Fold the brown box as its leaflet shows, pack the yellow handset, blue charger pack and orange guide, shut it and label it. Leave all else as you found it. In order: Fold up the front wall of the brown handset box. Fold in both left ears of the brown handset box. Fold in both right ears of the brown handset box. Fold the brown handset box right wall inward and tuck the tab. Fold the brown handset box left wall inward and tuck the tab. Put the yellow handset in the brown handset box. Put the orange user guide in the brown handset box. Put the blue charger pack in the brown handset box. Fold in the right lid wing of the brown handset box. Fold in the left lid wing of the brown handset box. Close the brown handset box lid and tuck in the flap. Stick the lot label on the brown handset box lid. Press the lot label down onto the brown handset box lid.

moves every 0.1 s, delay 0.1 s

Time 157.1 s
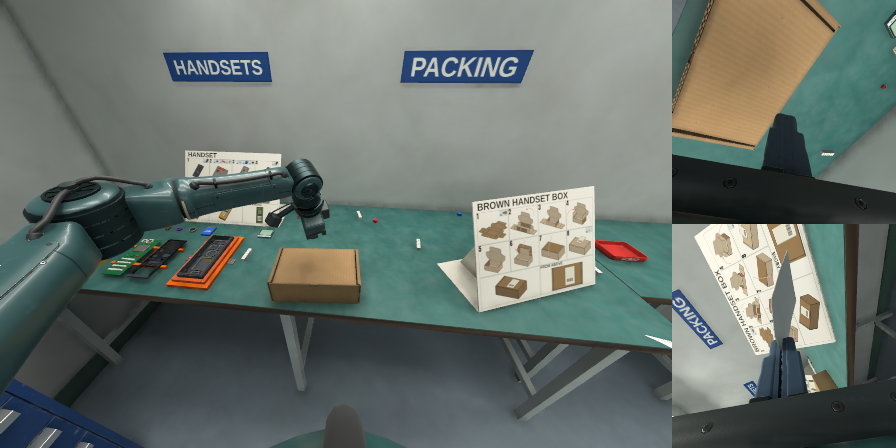C535 R654598286481521596491597477000e631521218 L486594371502593538470465588000e422539309

R476499511500499500500
R452499523501497500500
R440498528501497500500
R441498528500497500500
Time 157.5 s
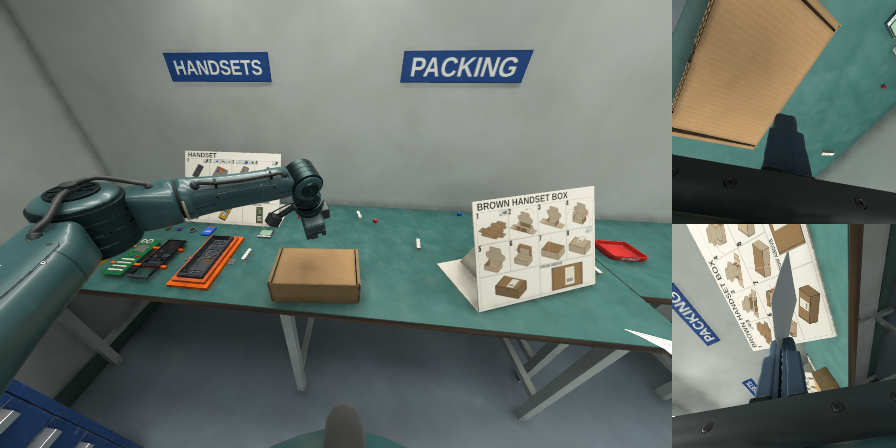C535 R645598291479520596492597478000e631519218 L486594371502593538470465588000e423539309

R441498528500497500500
R440498528501496499500
R440499527501496500500e504514500
R441498527501497500500
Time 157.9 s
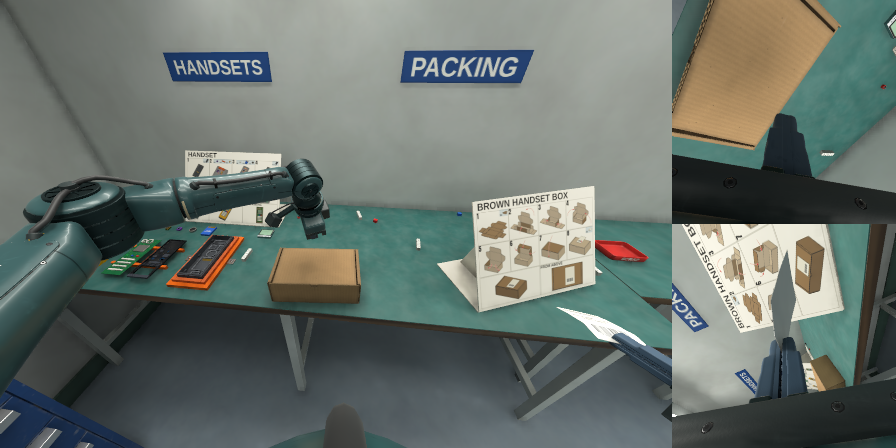C535 R620597303475520595493597478000e631519217 L486594371502593538470465588000e423539309

R441498527501497500500
R441498527500496500500
R441499527500496500500
R441499528501497499500
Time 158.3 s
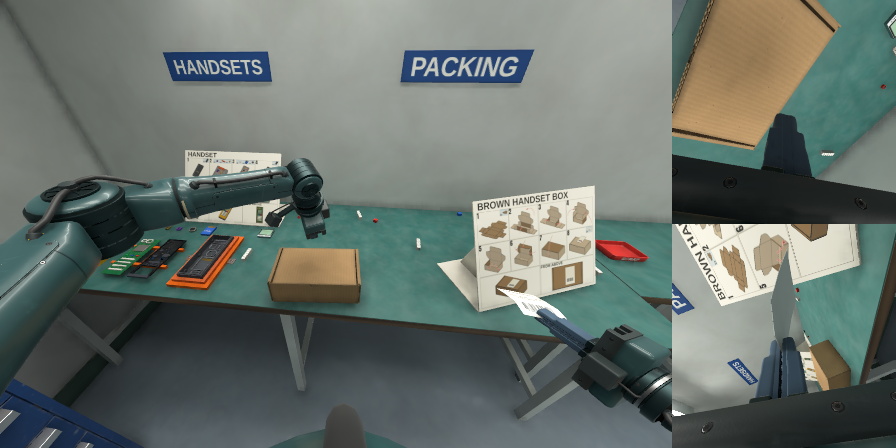C535 R595596314471519594494598479000e634528220 L486594371502593538470465588000e423539309

R440499528501497499500
R440499527501496500500
R441500526500496500500
R441501526500496499500
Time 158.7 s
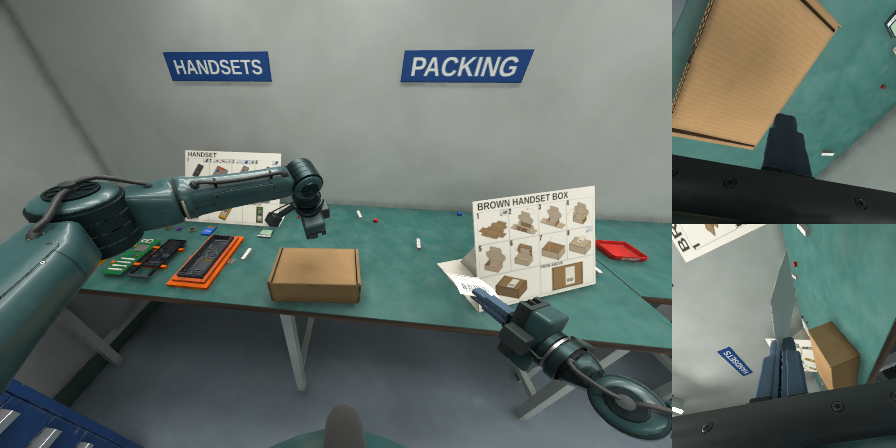C535 R570595326466517592495598480000e635546232 L486594371502593538470465588000e423539309

R440502526501497499500e483545549 L503500501
R440503526501497499500 L507500503
R440504525 L509500503
R440506523500497500500 L509500503
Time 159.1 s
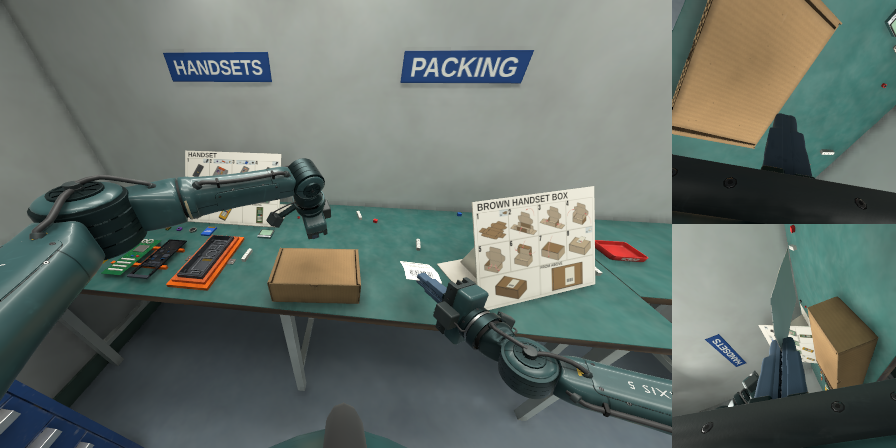C535 R541596339461516591497598481000e625570258 L488594372502593538470465588000e425539309

R440506523500497500500e460529548 L508500503
R440506523500497500500e456524545 L509500503
R439505523501497500500e453520541 L509500503500499500500
R439506523501496500500e451517537 L508499503
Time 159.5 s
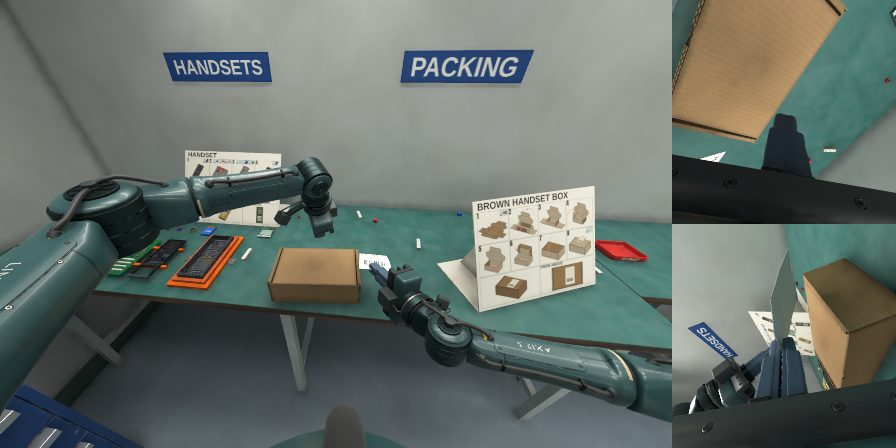C535 R519598347458516589498598482000e612579272 L491594373502593538470465589000e428539310

R439506524501496500500e449514533
R444506522500497500500e450510527
R465503513 L500500500
R488502504
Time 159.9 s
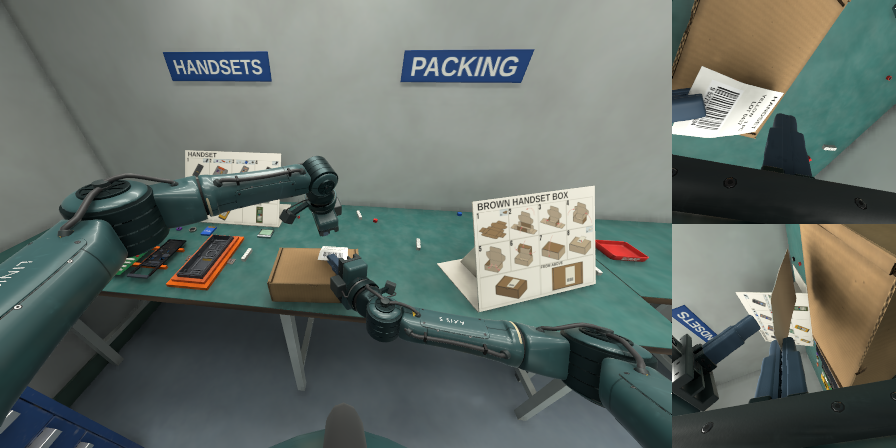C535 R494601357454515587499599483000e591585286 L493594374501593538469465588000e430539311

hold
hold
R500500500
R500500500
